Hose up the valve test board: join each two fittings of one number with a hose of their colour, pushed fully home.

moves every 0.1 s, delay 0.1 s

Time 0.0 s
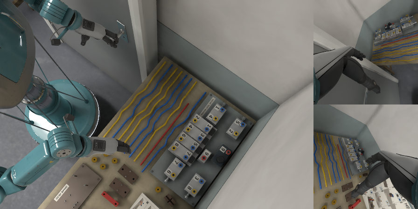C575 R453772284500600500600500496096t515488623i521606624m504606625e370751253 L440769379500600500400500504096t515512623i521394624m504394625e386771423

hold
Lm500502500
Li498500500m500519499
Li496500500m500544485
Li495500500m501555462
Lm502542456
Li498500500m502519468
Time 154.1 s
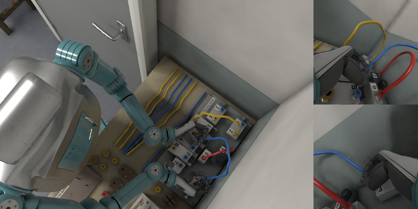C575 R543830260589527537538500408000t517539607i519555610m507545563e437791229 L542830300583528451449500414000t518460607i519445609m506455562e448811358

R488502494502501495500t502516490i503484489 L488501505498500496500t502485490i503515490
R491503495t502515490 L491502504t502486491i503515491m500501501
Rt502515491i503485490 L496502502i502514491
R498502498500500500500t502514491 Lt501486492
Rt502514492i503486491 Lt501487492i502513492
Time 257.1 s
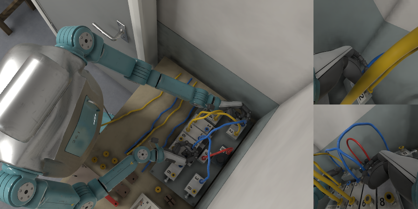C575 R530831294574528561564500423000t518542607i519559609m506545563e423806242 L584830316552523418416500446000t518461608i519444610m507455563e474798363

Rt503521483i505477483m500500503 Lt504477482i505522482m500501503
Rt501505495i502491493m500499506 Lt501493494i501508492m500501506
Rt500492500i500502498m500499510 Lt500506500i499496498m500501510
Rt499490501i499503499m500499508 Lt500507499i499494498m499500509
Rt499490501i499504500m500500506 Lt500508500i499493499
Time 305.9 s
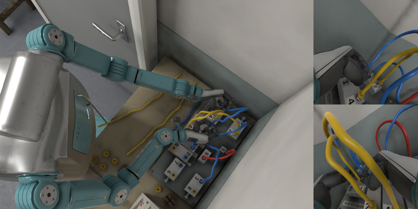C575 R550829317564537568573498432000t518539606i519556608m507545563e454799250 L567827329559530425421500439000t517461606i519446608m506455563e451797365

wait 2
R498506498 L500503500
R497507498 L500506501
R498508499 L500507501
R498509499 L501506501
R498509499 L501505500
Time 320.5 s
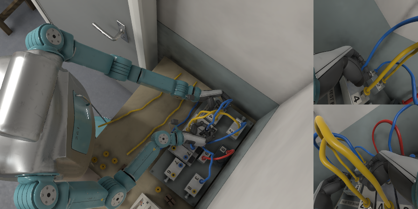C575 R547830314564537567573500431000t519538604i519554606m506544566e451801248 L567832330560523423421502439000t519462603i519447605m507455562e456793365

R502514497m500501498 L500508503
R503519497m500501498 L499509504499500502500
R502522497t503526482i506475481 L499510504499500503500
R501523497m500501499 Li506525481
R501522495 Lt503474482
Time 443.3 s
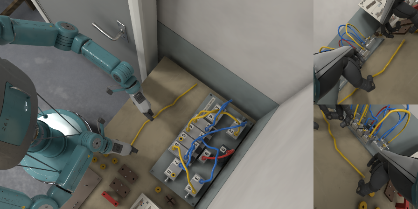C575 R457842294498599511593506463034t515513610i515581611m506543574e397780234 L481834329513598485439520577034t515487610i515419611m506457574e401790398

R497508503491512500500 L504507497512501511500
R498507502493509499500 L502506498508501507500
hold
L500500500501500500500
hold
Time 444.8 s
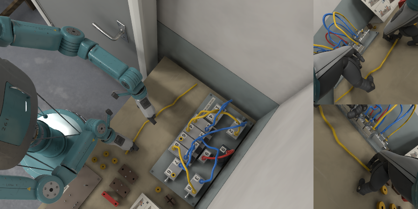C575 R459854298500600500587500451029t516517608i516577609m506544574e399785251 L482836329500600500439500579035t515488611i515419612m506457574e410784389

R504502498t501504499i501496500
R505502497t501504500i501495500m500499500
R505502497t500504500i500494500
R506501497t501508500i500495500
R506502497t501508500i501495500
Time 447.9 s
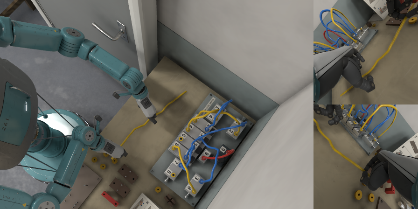C575 R449839288501600500587500451000t518539606i519555608m506545563e398781236 L482840330500600500439500579035t515488611i515419612m506457574e409785388

R455490475e482499465 L501506502
R454493475e481498467 L501506502
R454496475e479499469 L501505501
R456498476e478500472 L501504501
R460499478e478499476 L501503501
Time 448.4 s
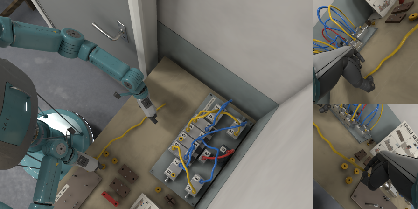C575 R423835274500600500587500451000t518539606i519555608m506545563e385781215 L483843331500600500439500579035t515488611i515419612m506457574e409785387

R467499482e481498480 L501503501
R474500486
R483501491 L500502501
hold
hold
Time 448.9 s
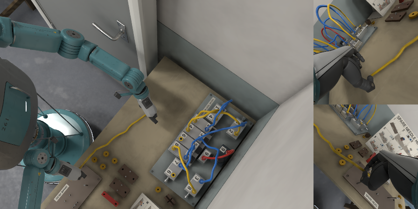C575 R411834268500600500587500451000t518539606i519555608m506545563e378781208 L483844331500600500439500579035t515488611i515419612m506457574e409785387

hold
hold
hold
L501500499
hold
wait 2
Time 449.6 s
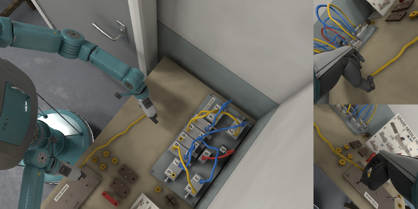C575 R411834268500600500587500451000t518539606i519555608m506545563e378781208 L483844331500600500439500579035t515488611i515419612m506457574e409785387

hold
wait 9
L497500506500501500500
L493500513500502500500
L491500516500503500500
L492500515500503500500
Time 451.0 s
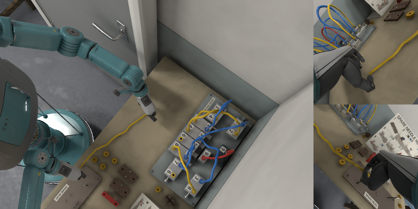C575 R411834268500600500587500451000t518539606i519555608m506545563e378781208 L482844334500600500440500580035t515488611i515419612m506457574e408786389

L496500509500502500500
hold
hold
hold
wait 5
L490510493
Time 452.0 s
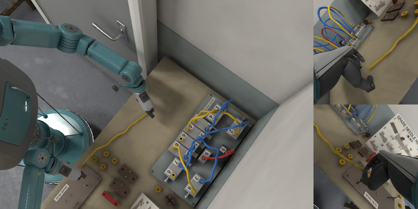C575 R411834268500600500587500451000t518539606i519555608m506545563e378781208 L480844337500600500442500581035t515488611i515419612m506457574e407786393

L482520487t500498498i500502497
L485521489t500496500i500504500
L494515496t501498497i501502497
R501500500 L500510499t500500501i500501500
L500506499t500497500i500503499m500500498
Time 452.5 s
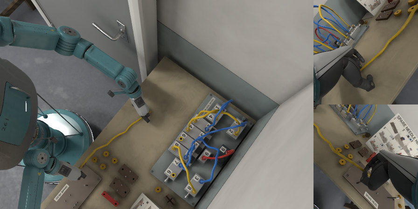C575 R411834268500600500587500451000t518539606i519555608m506545563e378781208 L475852334500600500442500581031t515485610i515422611m506457574e403790392

L501503499t501497498i501503498m500499500
L502503498t502494497i501503498
L503502497t501495497
L503502496i500505500m500500501
L503501495t500497500
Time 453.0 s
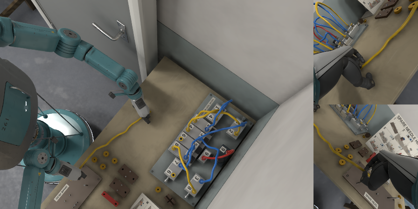C575 R411834268500600500587500451000t518539606i519555608m506545563e378781208 L476854333500600500442500581024t517480607i517425608m506456574e404790390

L503501495t501496500i501505500
L504502495t501493500i501505500
L504502495t501492500i501505500
L503502495t500493500i500505500
L502503497t500498500i500505500
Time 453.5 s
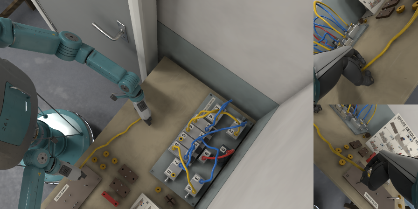C575 R411834268500600500587500451000t518539606i519555608m506545563e378781208 L477855330500600500442500581012t517472607i518434607m506456574e406789386

Lt500501500
Lt501500500
Lt500498500
Lt500496500i500502501
Lt500499500i500501500
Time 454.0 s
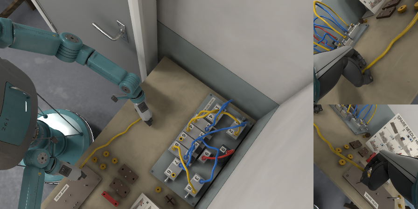C575 R411834268500600500587500451000t518539606i519555608m506545563e378781208 L478855329500600500442500581007t517469606i518438607m506456574e406789385

Lt501495498i501505498m500500498
Lt501492496i502509496m500500497
Lt501491496i502509496m500500497
Lt501493497i501507498m500500497
L500501500t501493498m500500497
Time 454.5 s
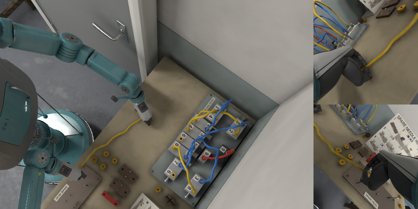C575 R411834268500600500587500451000t518539606i519555608m506545563e378781208 L478855329500600500442500581000t518463604i519444605m506456572e406789385

Li501507498m500500497
Lt500492497i501508497m500500497
Lm500500497
Li501508496m500500497
Lt501491496i502509496m500500497
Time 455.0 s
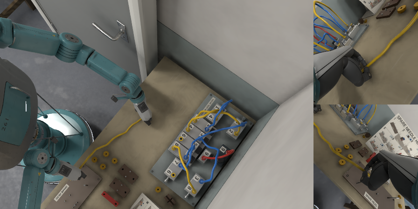C575 R411834268500600500587500451000t518539606i519555608m506545563e378781208 L478855329500600500442500581000t518462605i519444606m506456567e406789385

Lm500500497
Lm500499498
hold
hold
hold
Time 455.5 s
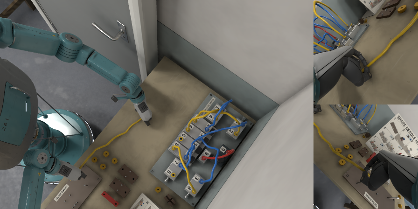C575 R411834268500600500587500451000t518539606i519555608m506545563e378781208 L478855329501600500442500581000t519462605i521445607m506455563e406789385

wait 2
L499501500t501487493i501512493
L499498500t502479486i502519486m500500501
L500492501t504473479i505524480
R500499500501500500500 L501486500500499500500i506525479m500499500
R502496501503499501500 L501481500500496499500t504473478m500500499
R504493501506499502500 L500481501501493497500t504472478
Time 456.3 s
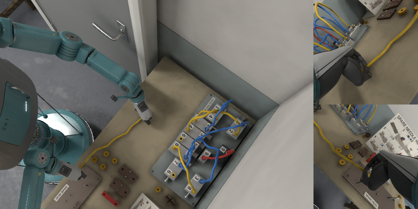C575 R411834268500600500587500451000t518539606i519555608m506545563e378780208 L478852329500600500442500581000t518461606i519445607m506455564e406789386

R506494501511499503500 L500485501502488496500i506526478
R506496501514498503500 L500490501502483495500t505472477
R506497501516497503500 L500492500502481494500t505472476i507527476
R506497501516497503500 L500493500502481494500
R507498501516497503500 L500493500502481495500
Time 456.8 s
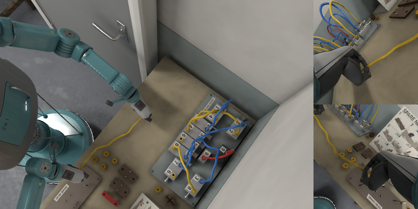C575 R414832269494597523589516456000t518539606i519555608m506545563e371774199 L478844330508600505422504562000t518460606i519444608m506455563e401793390

R508498502515497503500 L501493501501480496500
R509498502515497502500 L501493502501480497500
R509498503516497501500e490487489 L501494502501480497500
R509499503515497501500 L501493502501480498500
R510499504515496501500 L501493501500480499500
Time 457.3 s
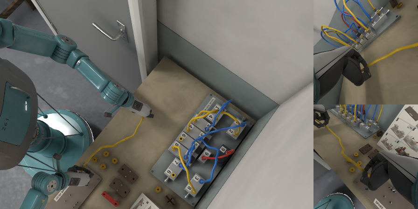C575 R418830271489588546590529467000t518539606i519555608m506545563e367769193 L479841331512599510406508534000t518460606i519444608m506455563e398797386

R511499505515496501500 L502493502499480499500
R511500505515496500500 L502494503499481499500
R512499505514497499500 L502493503498481500500e503498487
R512499506514497499500 L502493504497481500500
R514499507514497498500 L503493505496481501500
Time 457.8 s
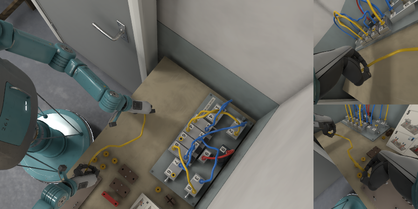C575 R423829274484573566591537482000t518539606i519555608m506545563e364766191 L480837332509599511400509499000t518460606i519444608m506455563e398797377

R514500508513497498500 L502493505495481501500
R515500509512497497500 L502492505494481501500
R516499509512498496500 L501492506493482501500
R516499510512499495500 L502492506491482501500
R517499511511500495500 L502492507490483500500
